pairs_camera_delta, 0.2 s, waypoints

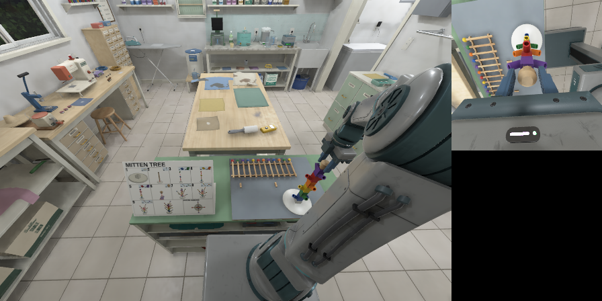R 390 56 594, 0 69 72, -2 72 -69, 42. Base. Camera 1604, 0 -69 -72

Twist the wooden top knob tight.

position x=+0 y=+0 z=+0 rotation rx=+0.5 ry=-16.1 rz=-16.7 grip=-19 | base forward=+0 left=+0 turn_left=+0.0
